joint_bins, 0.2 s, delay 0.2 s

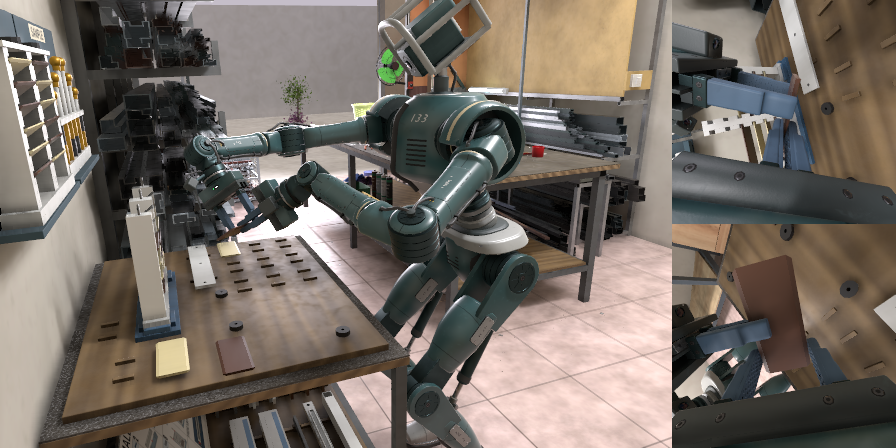R joints 84 13 -79 47 -66 97 -19, 541 -41 185, -37 44 -82, 71 -44 -55, 58. L joints 63 30 -70 111 -150 61 129, 545 0 192, 71 -44 -55, -37 43 -82, 4. Torso joints 295. Base. Camera 700 1107 532, -31 -90 -30, -94 34 -3

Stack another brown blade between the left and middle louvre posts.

128 128 128 128 128 128 128 173 128 128 128 128 128 128 128 0 128 128 128 128
